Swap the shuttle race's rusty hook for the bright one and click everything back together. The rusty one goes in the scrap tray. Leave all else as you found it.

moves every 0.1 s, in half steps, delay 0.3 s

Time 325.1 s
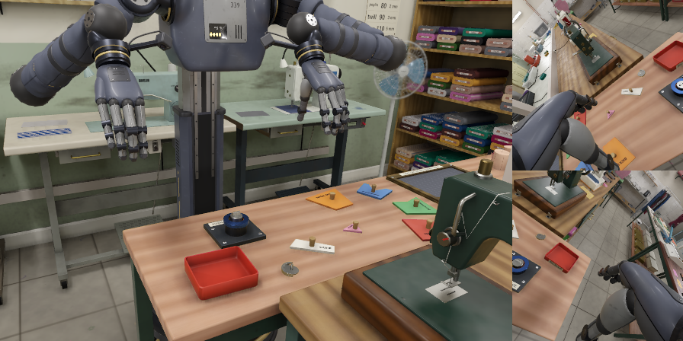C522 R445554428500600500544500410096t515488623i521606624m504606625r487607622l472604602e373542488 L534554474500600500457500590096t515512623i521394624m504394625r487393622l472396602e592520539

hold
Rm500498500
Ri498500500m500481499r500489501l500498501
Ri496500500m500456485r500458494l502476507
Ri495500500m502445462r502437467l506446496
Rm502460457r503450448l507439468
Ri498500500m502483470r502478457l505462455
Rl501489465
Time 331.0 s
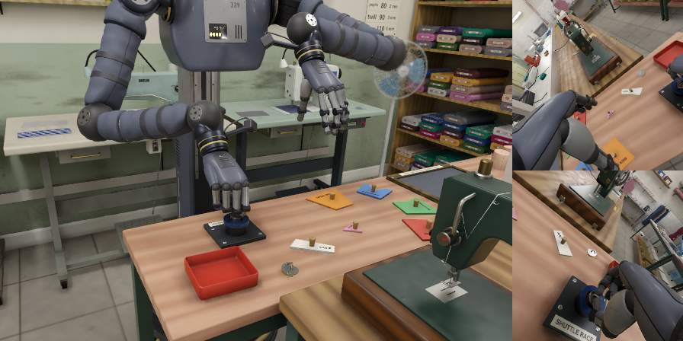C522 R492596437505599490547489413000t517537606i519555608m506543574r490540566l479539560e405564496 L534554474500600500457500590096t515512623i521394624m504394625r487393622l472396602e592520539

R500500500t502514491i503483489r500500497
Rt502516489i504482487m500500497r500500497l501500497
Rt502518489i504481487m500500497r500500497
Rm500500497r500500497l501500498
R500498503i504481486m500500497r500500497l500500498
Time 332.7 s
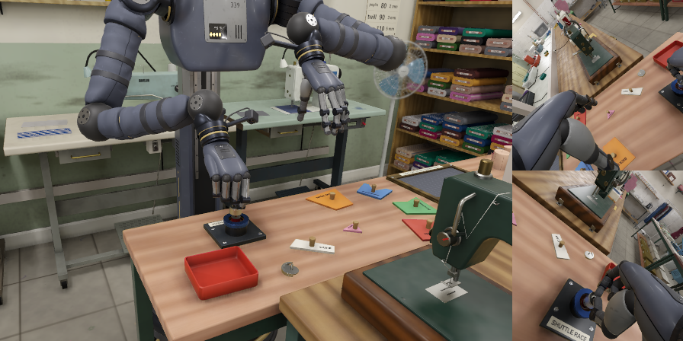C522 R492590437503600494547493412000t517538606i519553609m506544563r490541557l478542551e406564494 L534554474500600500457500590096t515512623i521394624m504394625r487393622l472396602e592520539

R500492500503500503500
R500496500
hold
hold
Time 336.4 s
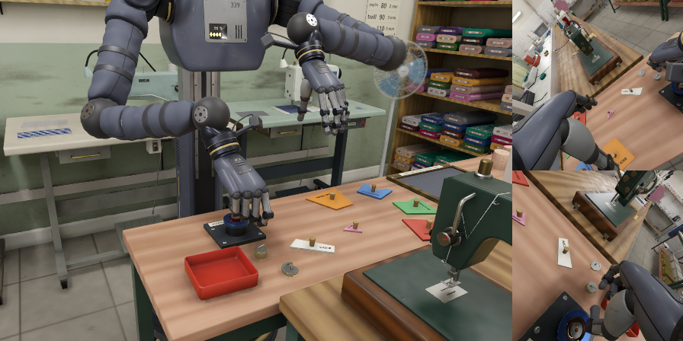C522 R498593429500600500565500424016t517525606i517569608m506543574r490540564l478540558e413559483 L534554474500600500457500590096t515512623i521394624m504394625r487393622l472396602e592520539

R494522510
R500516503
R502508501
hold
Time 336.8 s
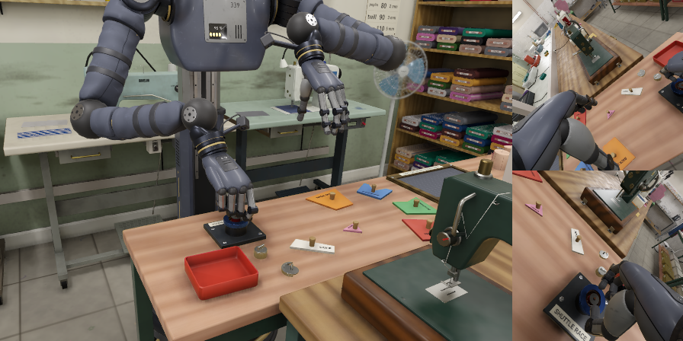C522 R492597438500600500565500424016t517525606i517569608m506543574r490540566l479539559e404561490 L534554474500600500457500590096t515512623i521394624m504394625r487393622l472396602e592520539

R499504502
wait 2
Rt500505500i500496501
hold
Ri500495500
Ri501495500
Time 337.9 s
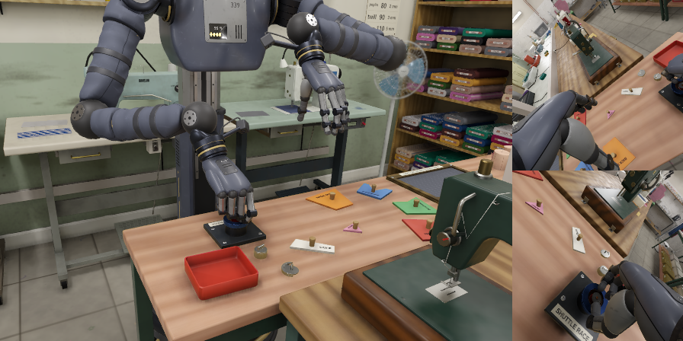C522 R492598438500600500565499424009t517530606i518565607m506543574r490540566l479539559e404561490 L534554474500600500457500590096t515512623i521394624m504394625r487393622l472396602e592520539

Rt500501500i500498500
Rt501500499m500500499r500500499l500500499
R499504502m500500498r500500498l500500498
R499500502t500502499i500497499m500500497r500500497
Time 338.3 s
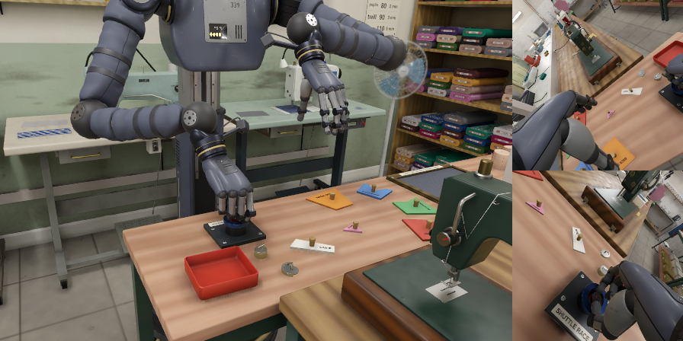C522 R492598438500600500565499424006t517531607i518561608m506543574r490540566l479539559e404561490 L534554474500600500457500590096t515512623i521394624m504394625r487393622l472396602e592520539

R499494502l500501498
R500488500m500500498r500501498
R500484500m500501498
R500480500l501500499
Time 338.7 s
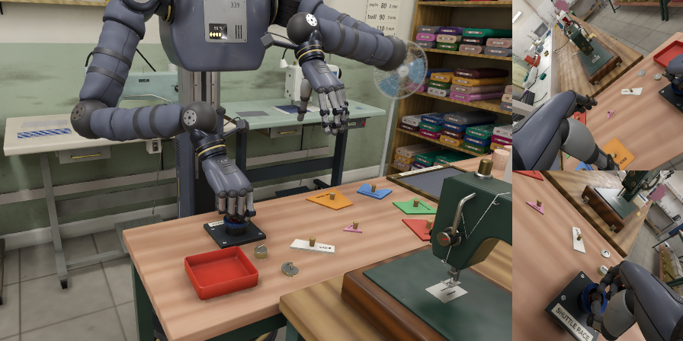C522 R492598438500600500565500424005t518531606i518561608m506543572r490540563l479539557e404561490 L534554474500600500457500590096t515512623i521394624m504394625r487393622l472396602e592520539

R500480500r500500499
R500480500
R500484500
R500488500
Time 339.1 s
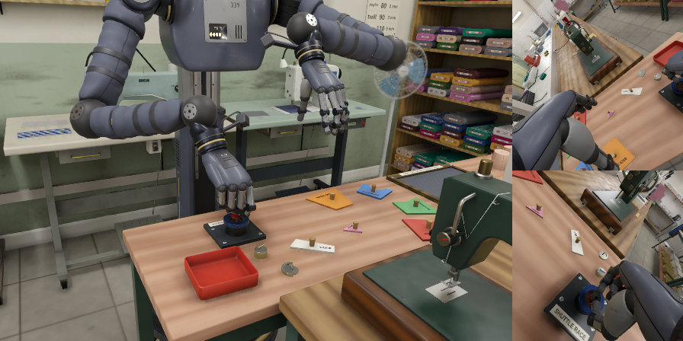C522 R492594438500600500565500424005t517532606i518561608m506544569r490541562l479540556e404561489 L534554474500600500457500590096t515512623i521394624m504394625r487393622l472396602e592520539

hold
hold
R500500500
hold
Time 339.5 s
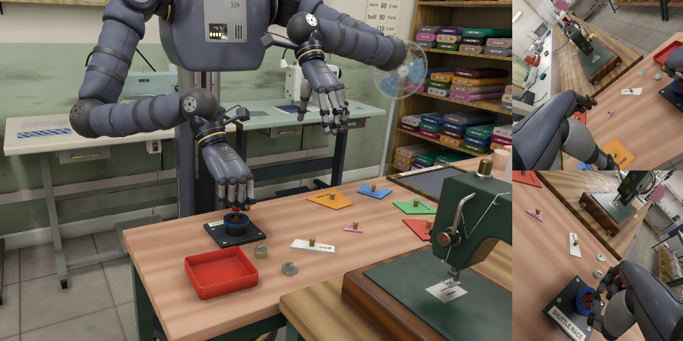C522 R492591438500600500565500424005t517532606i518561608m506544569r490541561l479540556e404560488 L534554474500600500457500590096t515512623i521394624m504394625r487393622l472396602e592520539

hold
R500492500
R505484504
R524484518
R547492532
R562504542
R568516547e553516511
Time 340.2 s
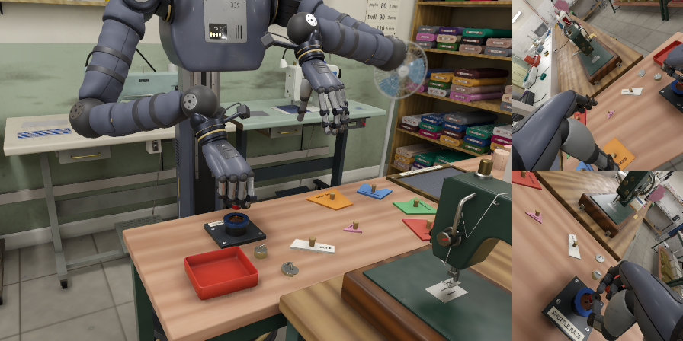C522 R492590438500600500565500424005t517532606i518561608m506544569r490541561l479540556e404560488 L534554474500600500457500590096t515512623i521394624m504394625r487393622l472396602e592520539

R559530542e545514515
R547540532
R532552524
R520556514
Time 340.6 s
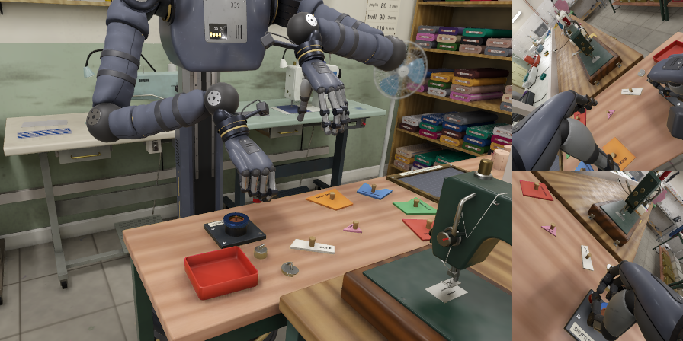C522 R505590447500600500565500424005t517532606i518561608m506544569r490541561l479540556e415563489 L534554474500600500457500590096t515512623i521394624m504394625r487393622l472396602e592520539

R508546506
R503532503
R499520502
R500510500
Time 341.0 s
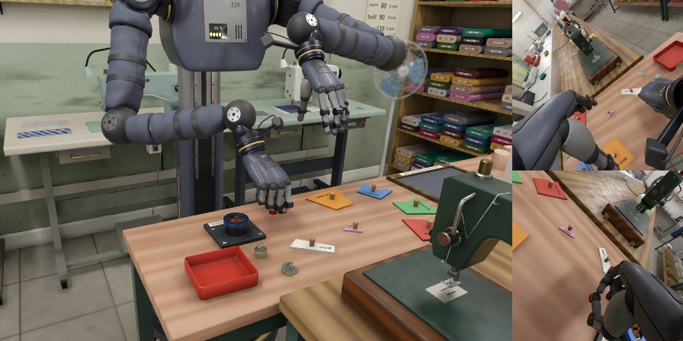C522 R512601452500600500565500424005t517532606i518561608m506544569r490541561l479540556e420566494 L534554474500600500457500590096t515512623i521394624m504394625r487393622l472396602e592520539

R500504500
hold
hold
R498502499t500500499i500499499
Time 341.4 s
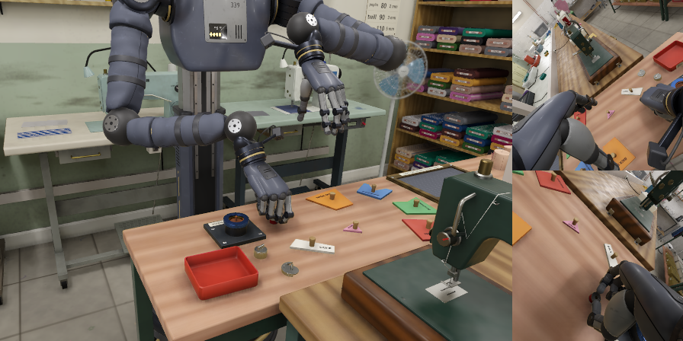C522 R513606452500600500565500424005t517532606i518561608m506544569r490541561l479540556e420567495 L534554474500600500457500590096t515512623i521394624m504394625r487393622l472396602e592520539

R498504499t500499500i500499500
R500502500t500498500i500502500
R500498500t500497501i500503501
R500496500t500496501i499505500
R500494500t500493500i499508500m500500502r500500502l500500502
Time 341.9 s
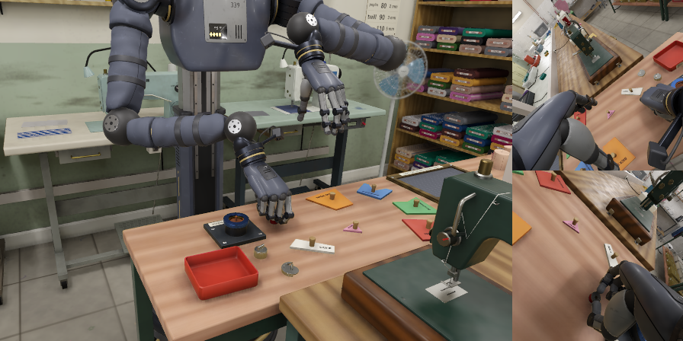C522 R513606452500600500565500424006t517531606i518560607m506544569r490541561l479540556e420567495 L534554474500600500457500590096t515512623i521394624m504394625r487393622l472396602e592520539

R500490500m500500503
R500484500m500500504r500499503l500499502
R498472499r500500502l500500502
R495460496r500500502
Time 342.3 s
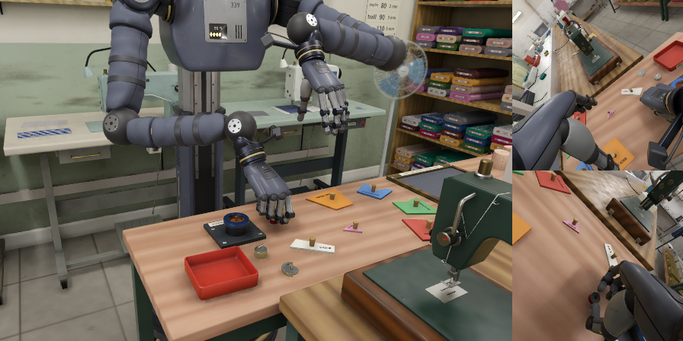C522 R513606452500600500565500424013t517526607i517566608m506544570r490541562l479540556e420567495 L534554474500600500457500590096t515512623i521394624m504394625r487393622l472396602e592520539

R490454494l500500501
R487454491
R488466492
R492480494
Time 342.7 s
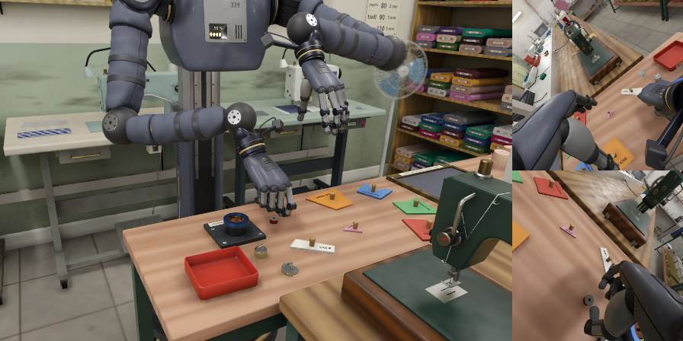C522 R512600452500600500565500424019t517523606i517570608m506544574r490541565l479540559e420566494 L534554474500600500457500590096t515512623i521394624m504394625r487393622l472396602e592520539

hold
R498498499
hold
hold
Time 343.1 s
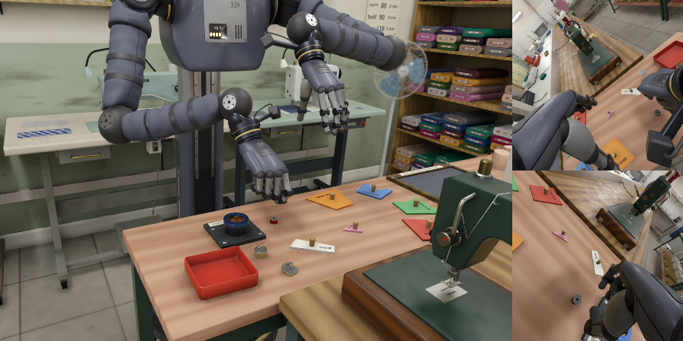C522 R510592450500600500565500424019t517523606i517570608m506544574r490541566l478539559e419564491 L534554474500600500457500590096t515512623i521394624m504394625r487393622l472396602e592520539

hold
Rt500499504i500504506m500499505
Rt500490514i500515515m499504523
Rt500477517i501527516m498526543
Rt499469511i504529508m498552543
Rt500477503i505516502m499555526
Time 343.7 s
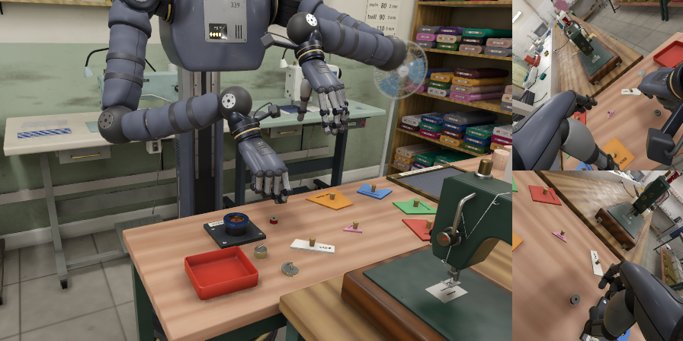C522 R510592450500600500565500424021t517522609i517573612m506543577r490541566l478539559e419564491 L534554474500600500457500590096t515512623i521394624m504394625r487393622l472396602e592520539

Rt498489500i506506500m502534507
Rt498495499i504502500m502516500
hold
Rm501504500
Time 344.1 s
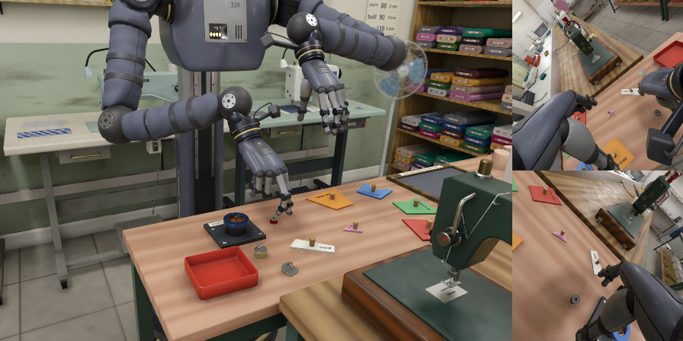C522 R510592450500600500565500424094t517491624i521604625m504597626r490541566l478539559e419564491 L534554474500600500457500590096t515512623i521394624m504394625r487393622l472396602e592520539

R498500499500502500500t500505501i500495501m500495500
R488500492500506500500t500511501i500486501m500488500
R475500484500508500500t500513501i500486501m500488500
R455500470500510500500t500512500i500490500m500489500e465492491
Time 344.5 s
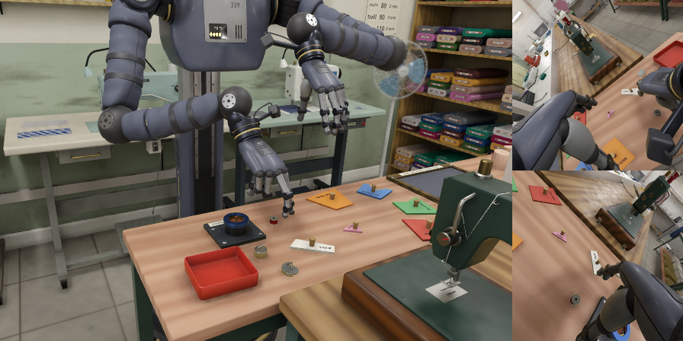C522 R510592450500600500565500424096t515488623i524605625m506606625r490541566l478539559e419564491 L534554474500600500457500590096t515512623i521394624m504394625r487393622l472396602e592520539

R438500458500512500500t500509501i500498500m500496500
R435506456500512500500t500502500i500499500m500498500
R447514463500512500500t500509500i500497500m500496500
R468518478500508500500t501520498i499491500m500490499r500500497l501500498
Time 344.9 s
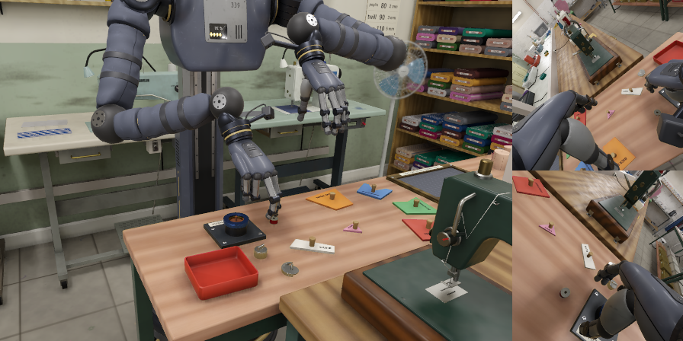C522 R502592445500600500560500420072t515503624i524589626m506591625r490541566l478539559e415564491 L534554474500600500457500590096t515512623i521394624m504394625r487393622l472396602e592520539

R487520491500504500500t500502500i500499500m500498500r500499500l501500500
R498516499t500492500i500503500m500502500r500500501
R501512498t499488500r500500502
Rt500493500l500500501
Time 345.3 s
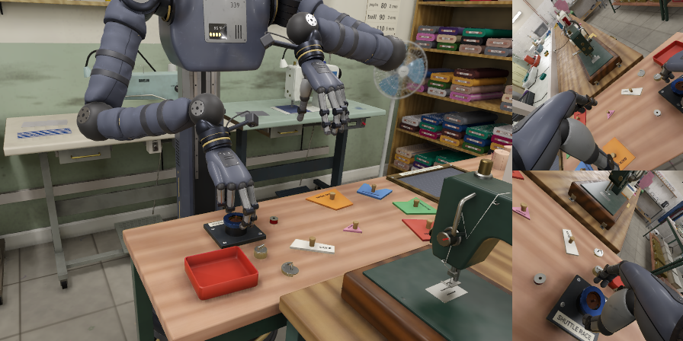C522 R493595438500600500554500416053t516516624i523584626m506584625r490541564l479539558e407562491 L534554474500600500457500590096t515512623i521394624m504394625r487393622l472396602e592520539

Rt500498500
hold
hold
Rt500508500i500494500m500492500
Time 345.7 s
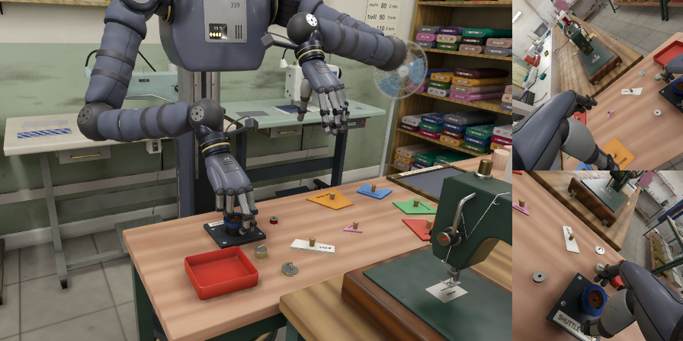C522 R492597438500600500553500415068t515505625i524588626m506588625r490540566l479539560e407563492 L534554474500600500457500590096t515512623i521394624m504394625r487393622l472396602e592520539

Rt500511500i500490500m500488500
Rt500511500i500490500m500488500
Rt500510500i500489500m500488500
Rt500498500i500487500m500501500
Rt501511498i499495499m500494498r500500499l500500499
Rt502527494i498490497m500488496r500500497l500500497
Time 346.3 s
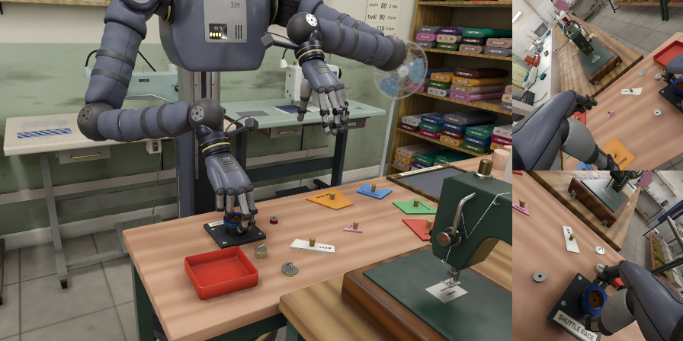C522 R493597438500600500553500415050t515514625i524579626m506578625r490540566l479539560e407563492 L534554474500600500457500590096t515512623i521394624m504394625r487393622l472396602e592520539

Rt503538489i498484495m500483494
R499498502r500500497l501500497
R500494500t504537489i498480496m500479494r500500497l501501498
R502488501r500500497l501501498
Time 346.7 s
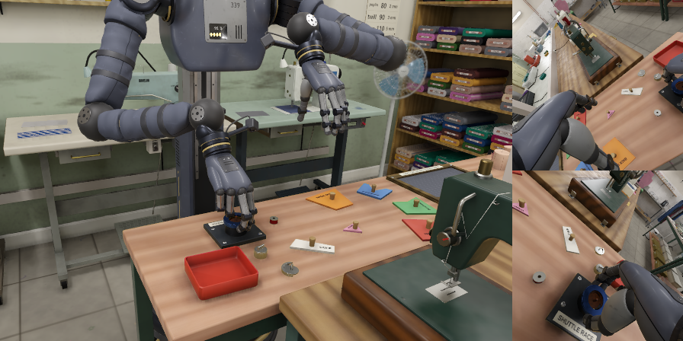C522 R493597438500600500553500415046t515515624i524577626m506577625r490540565l479539559e407563492 L534554474500600500457500590096t515512623i521394624m504394625r487393622l472396602e592520539

R502484501r500500497l500500498
R499484502
R500486500m499480493r500501497l500500498
R500484500
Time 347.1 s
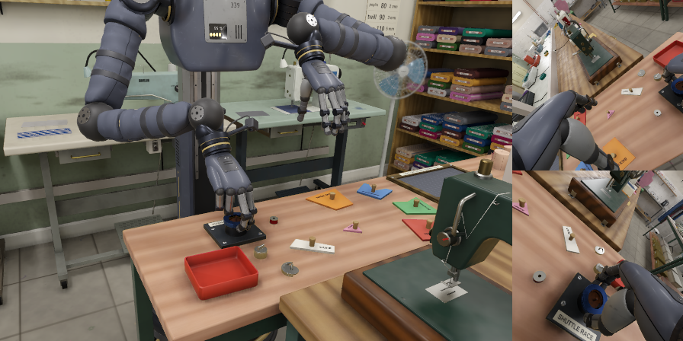C522 R493596438500600500553500415045t515516624i524576625m507576625r490540561l479540555e407563492 L534554474500600500457500590096t515512623i521394624m504394625r487393622l472396602e592520539

R500482500
R500482500r499501498l500501498
R500484500
R500486500
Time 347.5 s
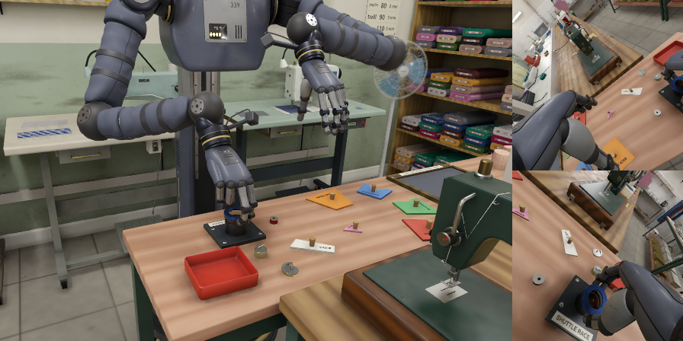C522 R493593438500600500553500415045t515516624i524576625m506576625r490541558l479540553e407562491 L534554474500600500457500590096t515512623i521394624m504394625r487393622l472396602e592520539

R500490500r500502499l500501499
R500494500
hold
hold
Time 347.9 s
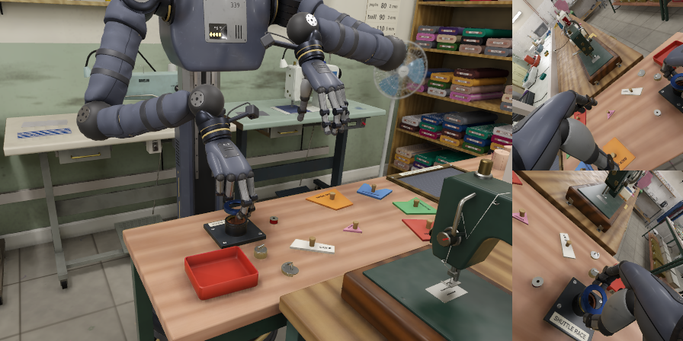C522 R493590438500600500553500415045t515516624i524576625m506576625r490542556l478541551e407562490 L534554474500600500457500590096t515512623i521394624m504394625r487393622l472396602e592520539

hold
R488500495t502530492i499484497m500484495
R474500491499500502500t501524495i499487498m500487497
R453502484t501520496i499490498m500489497
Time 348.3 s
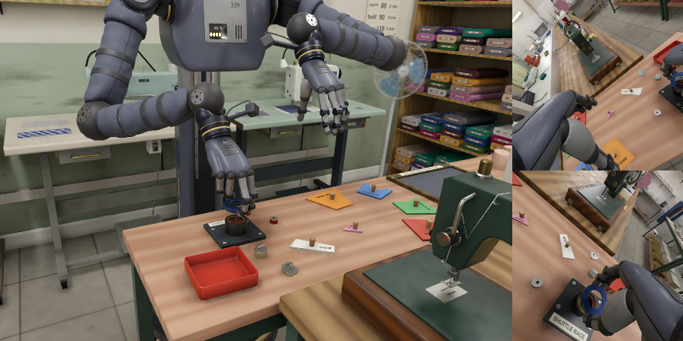C522 R493589438500600500553500415045t515516624i524576625m506576625r490543555l478542550e408562489 L534554474500600500457500590096t515512623i521394624m504394625r487393622l472396602e592520539

R434504478t501517497i499491499m500491498
R427506475t501515498i499492499
R431510476t501514498i499493499m500492498
R444522479t501513498i499494499m500493498
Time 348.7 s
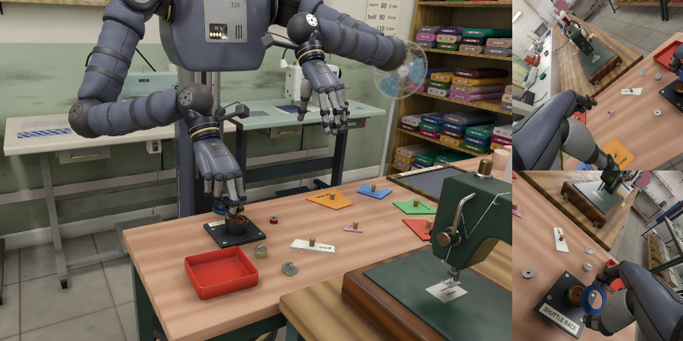C522 R487589436499600500553500415046t515515624i524576626m506576626r490543555l478542550e403561490 L534554474500600500457500590096t515512623i521394624m504394625r487393622l472396602e592520539

R456534484t500512498
R469546490i499495499m500494498
R481550494t500511499
R491542498
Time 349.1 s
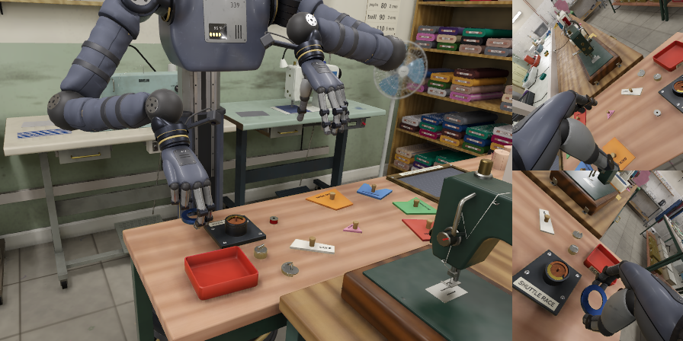C522 R471593431500600500553500416046t515515624i524576626m506576626r490543555l478542550e390557492 L534554474500600500457500590096t515512623i521394624m504394625r487393622l472396602e592520539

R499530502
R502518501i500496500m500495499
R500508500t501511499
R500508500
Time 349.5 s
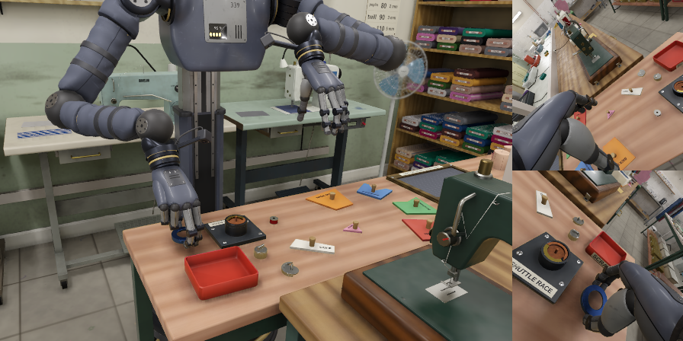C522 R467603429500600500554500416047t515514624i524576625m506576625r490543555l478542550e387557495 L534554474500600500457500590096t515512623i521394624m504394625r487393622l472396602e592520539

hold
hold
R500504500t501508499i500498499m500496499
R500500500t500503500i500499500m500499500
R500498500t500499500i500501500m500501500
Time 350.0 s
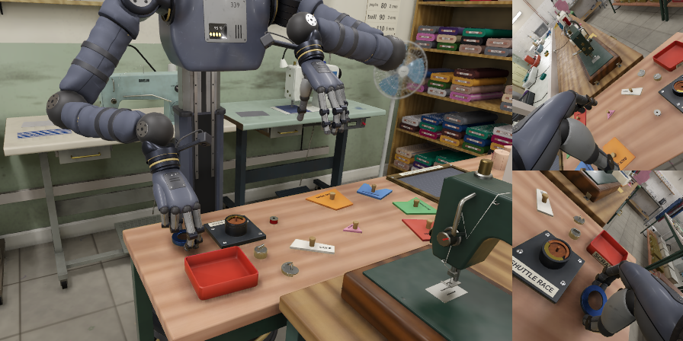C522 R468603429500600499553499415047t515513624i524576625m506575625r490543555l478542550e388557495 L534554474500600500457500590096t515512623i521394624m504394625r487393622l472396602e592520539

Rt500498500i500502500m500502500
R500496500t500497500i500503500m500504500
Rt500496500i500504500m500504500
R500490500t500498500i500506500m500506500r500498504l500498504
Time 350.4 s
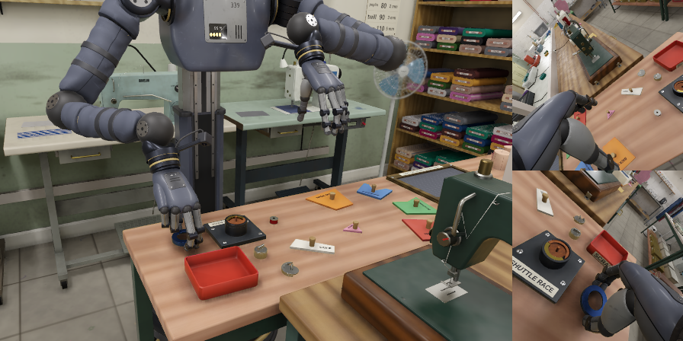C522 R468603429500600500553500416050t515512624i524577625m506577625r490543555l478542550e388557495 L534554474500600500457500590096t515512623i521394624m504394625r487393622l472396602e592520539

R500486500l500499503
R504476501r500498507l501498506
R507466504r500500504l501499503e499492486
R512462505r500500502
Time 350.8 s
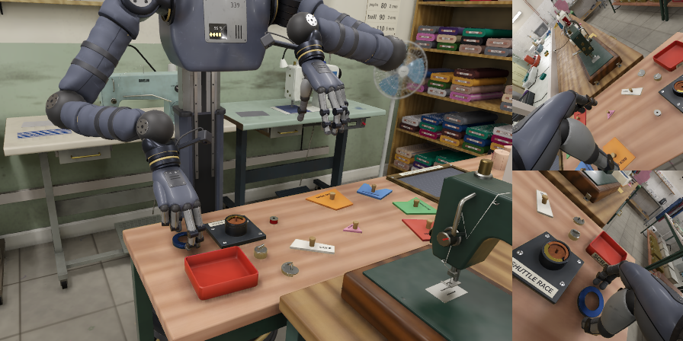C522 R468602429500600499554500416058t515509624i524583625m506582625r490542558l478541552e388557495 L534554474500600500457500590096t515512623i521394624m504394625r487393622l472396602e592520539

R515464507r500500502l500500502
R515472505
R510484503r500500502
Rr500500502l500500502
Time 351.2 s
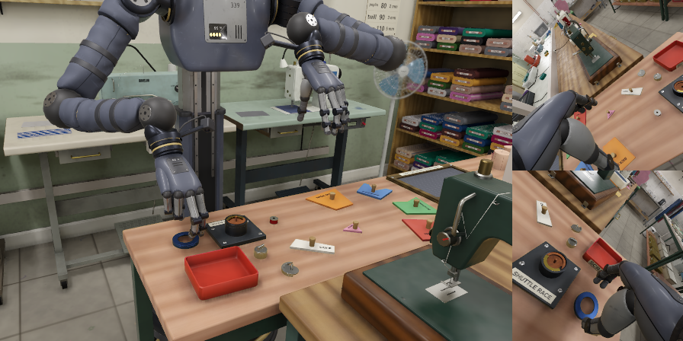C522 R469595430500600499553500415060t515509624i524584625m506584625r490541562l478539556e388556493 L534554474500600500457500590096t515512623i521394624m504394625r487393622l472396602e592520539

hold
R500500500r500499501l501500501
hold
hold
Rt500498501i499503501m500495499
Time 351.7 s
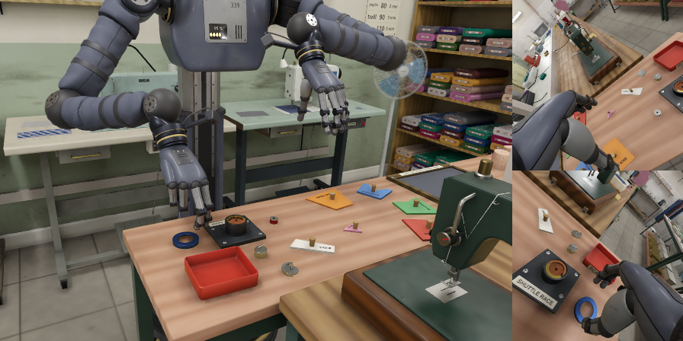C522 R471592431500600500553500416060t515509624i524584625m506584625r490541566l478539559e389556491 L534554474500600500457500590096t515512623i521394624m504394625r487393622l472396602e592520539

Rt500492501i496510501m499482490
Rt500484500i494514500m499464470
Rt500482498i494517498m500469460
Ri495512497m501482463
Ri497506498
hold
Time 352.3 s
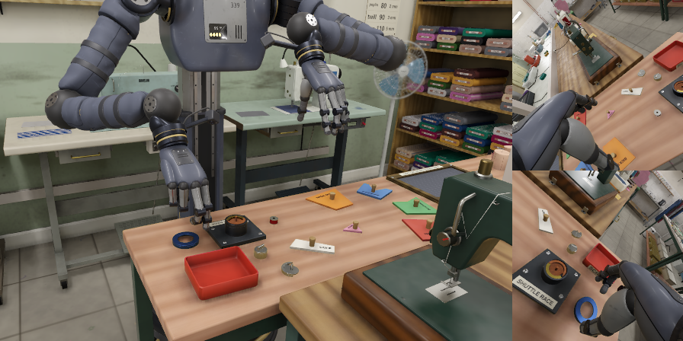C522 R471592431500600500553500415063t515500625i520594626m505562612r490540566l479539559e389556491 L534554474500600500457500590096t515512623i521394624m504394625r487393622l472396602e592520539

Rm500499497
hold
hold
R509500502500502500500t500505501i500488502
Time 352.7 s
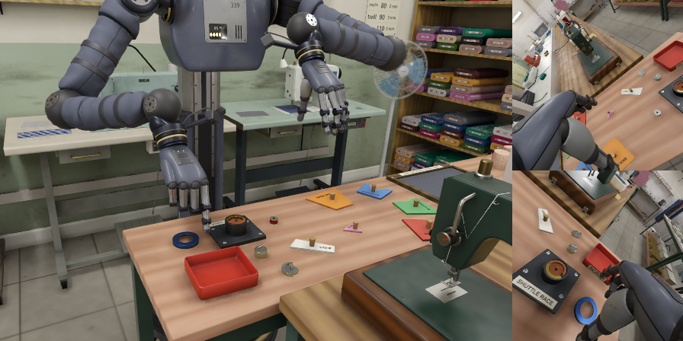C522 R471592431500600500553500415071t515488623i515606624m506544575r490540566l479539559e389556491 L534554474500600500457500590096t515512623i521394624m504394625r487393622l472396602e592520539

R516500506501504498500t500511501i499482498
R522500508501504498500t500513501i500484496
R525500508500506500500t500511498i500487486
R526500509499508502500t500510492i501489485
R526500509500508500500t500513484i501490489
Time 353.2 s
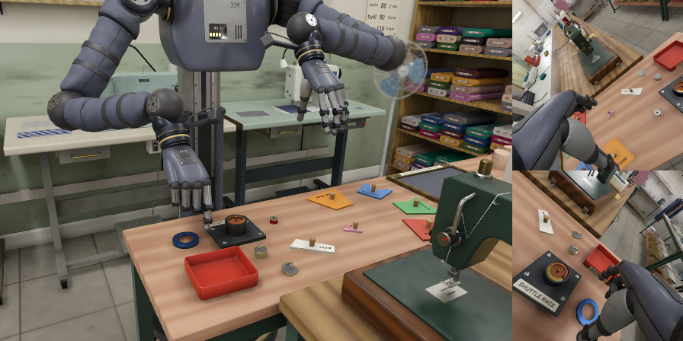C522 R473592431500600500552500415060t515494624i515594625m506543575r490540566l479539559e391557491 L534554474500600500457500590096t515512623i521394624m504394625r487393622l472396602e592520539

R525498508500506500500t501510485i502490496
R525498508500506500500t501511490i501490499
R523500509500508500500t501511496i501488500
R525502511500508500500t501510499i501495500
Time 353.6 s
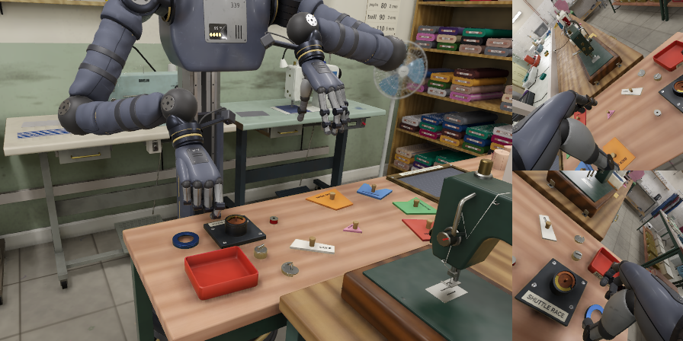C522 R479592433500600500548500412035t515510617i516576608m506543575r490540566l479539559e397560492 L534554474500600500457500590096t515512623i521394624m504394625r487393622l472396602e592520539

R526500509500506500500t501509499i501495500
R525500508500506500500t501506500
R525500508500508500500t501505500i500499500
R525500508500506500500t500500499i501494498m500500499r500500499l500500499
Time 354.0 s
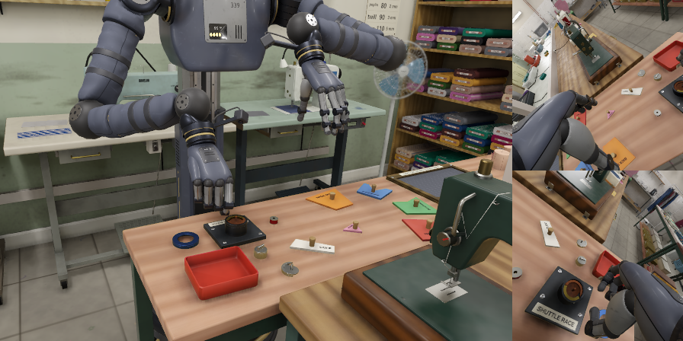C522 R484592435500600500543500410015t517524607i518564608m506543574r490540566l479539559e403562492 L534554474500600500457500590096t515512623i521394624m504394625r487393622l472396602e592520539

R522500508500504500500t500499500i500499500m500501500r500500501l500499500
R518500507500504500500t500502500r500500501
R510500503t500506498i500495498m500500499r500500499l500500499
Rt500502500i499500500m500500501r500501500l500501500
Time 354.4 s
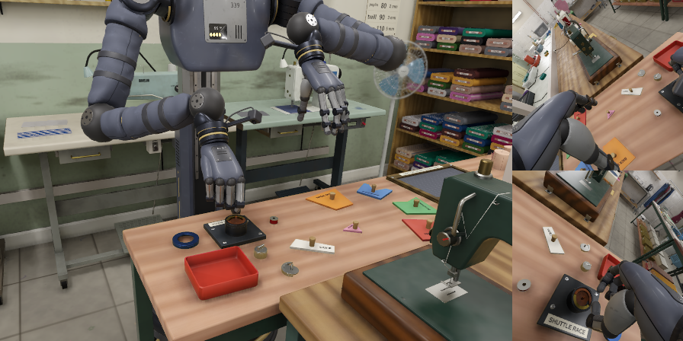C522 R490592437500600500538500408007t518530606i518562608m506543574r490540566l479539559e409564492 L534554474500600500457500590096t515512623i521394624m504394625r487393622l472396602e592520539

Rt500501500
Rm500500501r500500501l500500501
hold
R499508502i500501500
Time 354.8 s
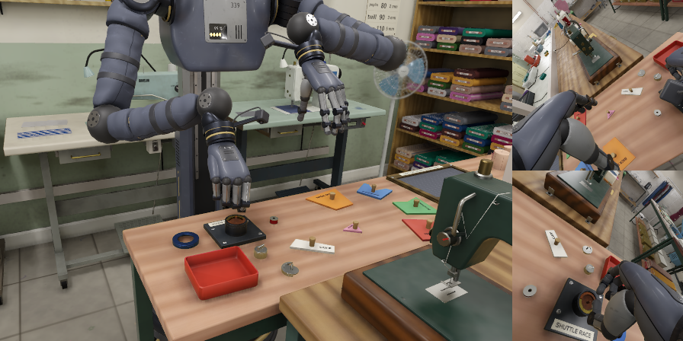C522 R492592438500600500537500407002t518534605i518558607m506543573r490540565l479539559e412565493 L534554474500600500457500590096t515512623i521394624m504394625r487393622l472396602e592520539

R499516502
R499520502
R499520502
R500520500
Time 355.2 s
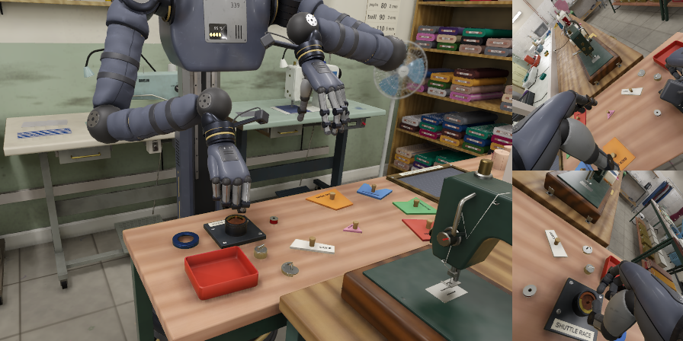C522 R492592438500600500537500407004t518533606i518561608m506543575r490540566l478539560e412565493 L534554474500600500457500590096t515512623i521394624m504394625r487393622l472396602e592520539

R500518500
R500514500
R500508500
hold
